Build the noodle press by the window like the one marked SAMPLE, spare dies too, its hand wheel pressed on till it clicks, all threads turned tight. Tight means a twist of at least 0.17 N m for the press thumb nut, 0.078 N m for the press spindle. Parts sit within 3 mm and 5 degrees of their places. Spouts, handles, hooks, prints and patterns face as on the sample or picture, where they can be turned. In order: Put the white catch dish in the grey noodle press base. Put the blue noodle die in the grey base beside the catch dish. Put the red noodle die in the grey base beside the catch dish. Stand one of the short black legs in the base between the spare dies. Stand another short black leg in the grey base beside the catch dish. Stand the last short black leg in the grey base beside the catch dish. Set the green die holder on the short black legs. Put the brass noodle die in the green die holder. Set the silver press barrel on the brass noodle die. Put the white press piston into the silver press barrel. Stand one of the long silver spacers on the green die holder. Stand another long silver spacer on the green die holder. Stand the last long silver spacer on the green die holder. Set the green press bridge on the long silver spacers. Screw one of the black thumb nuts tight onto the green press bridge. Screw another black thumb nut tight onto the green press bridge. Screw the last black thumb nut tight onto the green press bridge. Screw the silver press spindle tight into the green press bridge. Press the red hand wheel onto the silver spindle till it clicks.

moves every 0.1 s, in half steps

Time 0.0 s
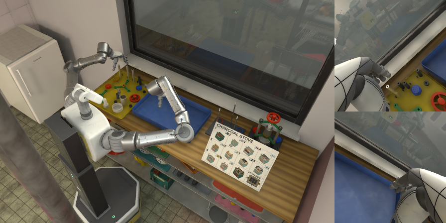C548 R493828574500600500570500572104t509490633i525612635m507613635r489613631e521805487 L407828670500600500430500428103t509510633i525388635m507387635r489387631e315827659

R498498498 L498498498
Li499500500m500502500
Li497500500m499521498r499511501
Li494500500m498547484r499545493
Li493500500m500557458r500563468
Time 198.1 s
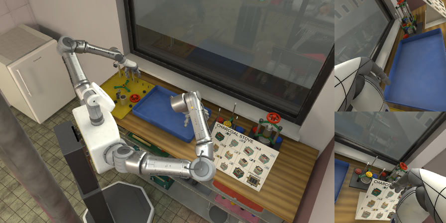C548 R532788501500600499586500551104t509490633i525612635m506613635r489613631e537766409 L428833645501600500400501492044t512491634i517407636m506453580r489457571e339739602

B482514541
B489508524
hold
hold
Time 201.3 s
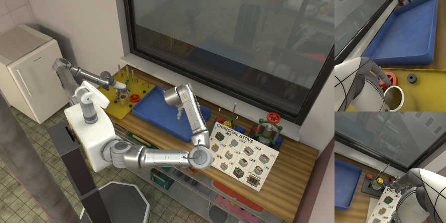C548 R524789512500600500582500558104t509490633i525612635m506613635r489613631e536765420 L407889647500600500401500483044t512491634i517407636m506453580r489457571e320786612

L500510498t501494500i500507500
L500504498t502491500i500510500
Lt502491500i500511500
Lt501497500i500511499
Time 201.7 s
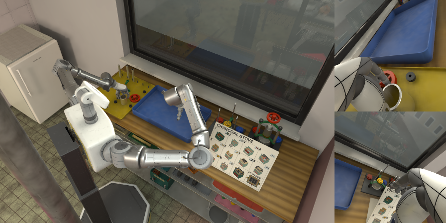C548 R524789512500600500582500558104t509490633i525612635m506613635r489613631e536765420 L407891647500600500401500483031t513483634i517418636m506453580r489457571e320788612

Lt499505500i500511500
Lt500495499i501508498m500500499
Lt501483498i501513497m500500497r500500497
Lt502473495i502518494m500500496
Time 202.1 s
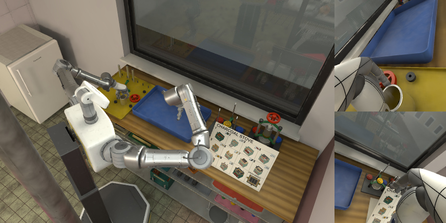C548 R524789512500600500582500558104t509490633i525612635m506613635r489613631e536765420 L407891647500600500401500483031t513485634i517423635m507453579r489456570e320788612

Lt502475496r500500497
Lt502474495i503523494m500500497r500500497
L500492496t502476495m500500497r500500497
L500476496502498500500t502476495m500500497r500500497
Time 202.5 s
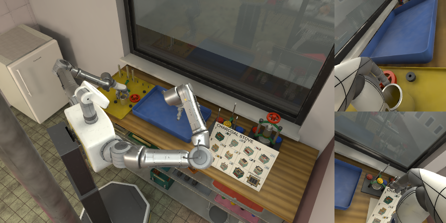C548 R524789512500600500582500558104t509490633i525612635m506613635r489613631e536765420 L407891647500600500401500483029t513483634i516422635m507453574r489456566e320788612

L502456498502494500500t502476495m500500497r500499497
L510432503500488500500t502476495m500500497r500499497
L519410508500482500500t502476495m500500497r500499497
L525398511500478500500t502476495m500499497r500499498
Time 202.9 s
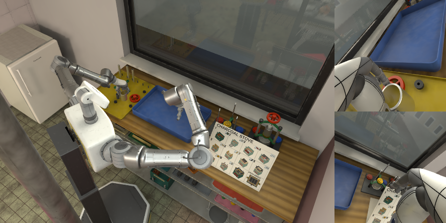C548 R524789512500600500582500558104t509490633i525612635m506613635r489613631e536765420 L409878648499600500403500475029t513482634i517422635m507453570r489455562e319779611

L527394511500476500500t502476495
L527392511500474500500t502476495m500499498r500498499
L527392511500472500500t502476495m500499499
L525392511500472500500t502476495
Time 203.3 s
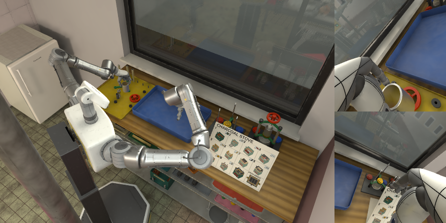C548 R524789512500600500582500558104t509490633i525612635m506613635r489613631e536765420 L415856651499600500410499457029t513482634i517421635m507452568r489453560e321764609

L525392511500472500500t502476495
L525392511500474498500t502476495
L525394511500474498500t502476495
L523398511502478500500t502476495
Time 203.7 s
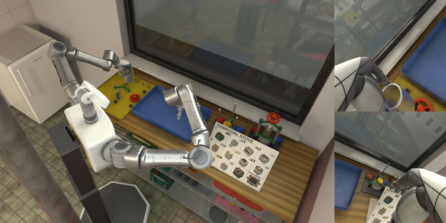C548 R524789512500600500582500558104t509490633i525612635m506613635r489613631e536765420 L421834654500600500420500440029t513482634i517421635m507451568r489453560e324750606

L521406510502482502500t502476495
L515426506500488500500t502476495
L510450503500492500500t502476495
L502474500t501476495
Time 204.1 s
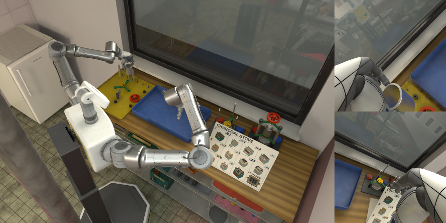C548 R524789512500600500582500558104t509490633i525612635m506613635r489613631e536765420 L425819657499600500426500432029t513482634i517421635m507451568r489453560e324752607

Lt501476495
L496496496t501476495
Lt501476495
Lt501476495
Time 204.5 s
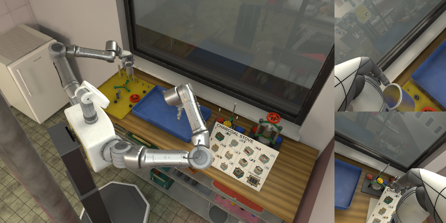C548 R524789512500600500582500558104t509490633i525612635m506613635r489613631e536765420 L425818657499600500427500432029t513482634i517421635m507451568r489453560e324753608

Lt501476495
Lt501476495
L494496495t501476495
Lt501476495
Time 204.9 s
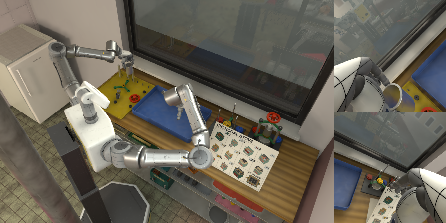C548 R524789512500600500582500558104t509490633i525612635m506613635r489613631e536765420 L425818657499600500427500432029t513482634i517421635m507451568r489453560e324753607

Lt501476495
Lt501476495
Lt501476495
Lt501476495
Lt501476495 B502498496
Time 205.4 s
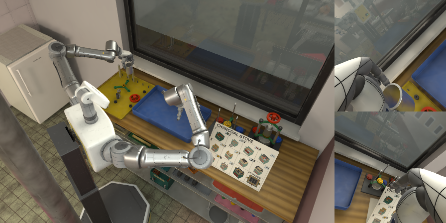C548 R524789512500600500582500558104t509490633i525612635m506613635r489613631e536765420 L425818657499600500427500432029t513482634i517421635m507451568r489453560e324752607

Lt501476495 B509492484
Lt501476495 B518483467
Lt501476495 B526474451
Lt501476495 B531468440
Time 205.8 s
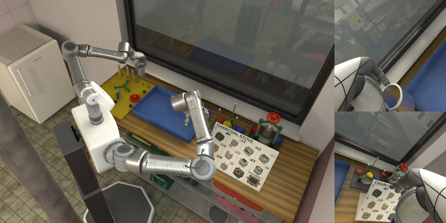C548 R539789495500600499587500549104t509490633i525612635m506613635r489613631e539765406 L456818650500600500420500441029t513482634i517421635m507451568r489453560e345754611

L507496491t501476495 B534465433
Lt501476495 B534465433
Lt501476495 B531467438
Lt501476495 B527472448
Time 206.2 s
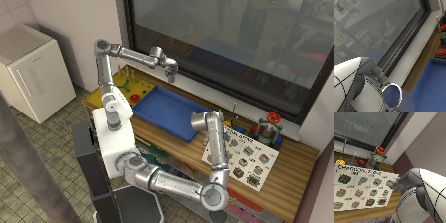C548 R561789461499600500595501531104t509490633i525612635m506613635r489613631e544765374 L509818629499600501410499457029t513482634i517421635m507451568r489453560e393751612

Lt501476495 B519481462
Lt501476495 B510490479
Lt501476495 B506496488
Lt501476495 B513495482
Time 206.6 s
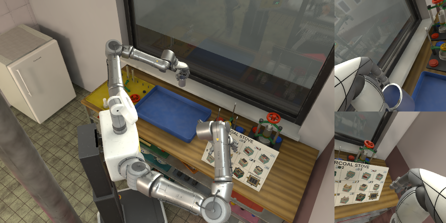C548 R565789450500600500597500525104t509490633i525612635m506613635r489613631e544765361 L524817621499600501407500462029t513482634i517422635m507451568r489453560e412750610

Lt501476495 B524490465
Lt501476495 B535484450
Lt501476495 B543480439
Lt501476495 B547478433
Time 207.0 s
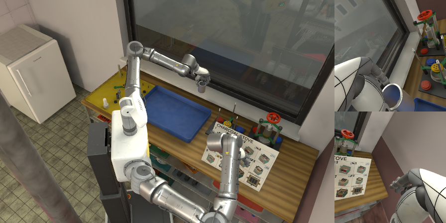C548 R580789426499600500600501510104t509490633i525612635m506613635r489613631e544765343 L565818601499600501403500477029t513482634i517421635m507451568r489453560e446753609

Lt501476495 B546478433
Lt501476495 B541480440
Lt501476495 B533484451
Lt501476495 B522490466
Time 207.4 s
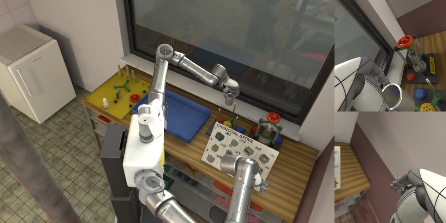C548 R589789397499600500600501494104t509490633i525612635m506613635r489613631e541765321 L604818571499600501400499493029t513482634i517421635m507451568r489453560e490750597

Lt501476495 B510496484
Lt501476495
Lt501476495
Lt501476495
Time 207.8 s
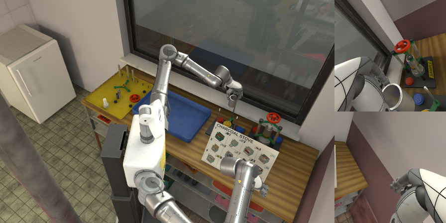C548 R588788395500600500600500492104t509490633i525612635m506613635r489613631e540765317 L606818570500600501400500495029t513482634i517422635m507451568r489453560e497750595

Lt501476495
Lt501476495
Lt501476495
Lt501476495
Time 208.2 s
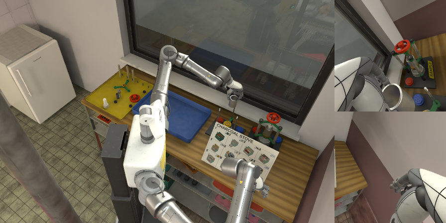C548 R590789395499600500600501492104t509490633i525612635m506613635r489613631e540765317 L607818569499600501400500495029t513482634i517421635m507451568r489453560e497752596

Lt501476495
Lt501476495
Lt501476495
L496506500t501476495
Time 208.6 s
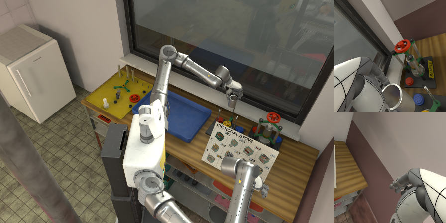C548 R589789395500600500600500492104t509490633i525612635m506613635r489613631e540765317 L606818570500600501400500495029t513482634i517421635m507451568r489453560e497751596

L494526497t501476495
L494554499t501476495
L494580501t501476495
L494600503t501476495
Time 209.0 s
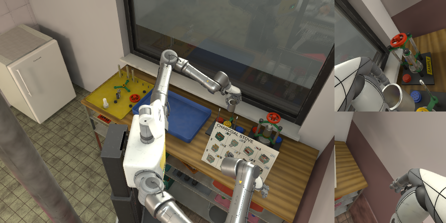C548 R589789395500600500600500492104t509490633i525612635m506613635r489613631e540765317 L606832570499600501400499495029t513482634i517421635m507451568r489453560e498762599

L494610501t501476495
L494610499t501476495
L494606497498500498500t500476495
L494590497t500476495
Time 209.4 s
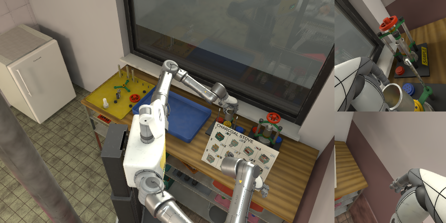C548 R590789395500600500600500492104t509490633i525612635m506613635r489613631e540765317 L606852570500600500400500495029t513482634i517421635m507451568r489453560e499784602

L496566500t500476495
L496540498t500476495
L496516498t500476495
Lt500476495
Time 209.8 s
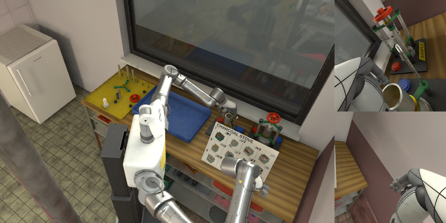C548 R590789395500600500600500492104t509490633i525612635m506613635r489613631e540765317 L605863570500600500400500495029t513482634i517422635m507451568r489453560e499794602

Lt500476495
Lt500476495
L498496500t500476495
Lt500476495
L502496498t500476495
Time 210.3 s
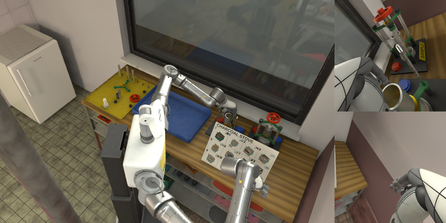C548 R590789395500600500600500492104t509490633i525612635m506613635r489613631e540765317 L605863570500600500400500495029t513482634i517422635m507451568r489453560e498794602

Lt500476495
Lt500476495
Lt500476495
Lt500476495
Lt500476495
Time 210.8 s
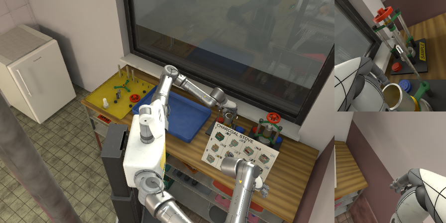C548 R590789395500600500600500492104t509490633i525612635m506613635r489613631e540765317 L606863570500600500400500495029t513482634i517422635m507451568r489453560e499794602

L498500500t500476495
L500508500498500502500t500476495
L500512500t500476495
L498512498t500476495
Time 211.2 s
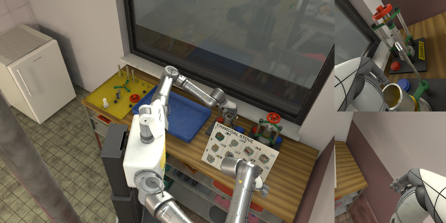C548 R590789395500600500600500492104t509490633i525612635m506613635r489613631e540765317 L606865570499600499400499495029t513482634i517421635m507451568r489453560e499796602

L498512498t500476495
L496512500t500476495
Lt500476495
L498500498t500476495
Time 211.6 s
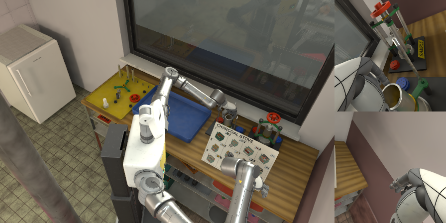C548 R590789395500600500600500492104t509490633i525612635m506613635r489613631e540765317 L606867570499600499400499495029t513482634i517422635m507451568r489453560e499798601

Lt500476495
Lt500476495
Lt500476495
Lt500476495
L496498498t500476495
Lt500476495
Lt500476495
Lt500476495
Lt500476495
Lt500476495
Lt500487498i502513498
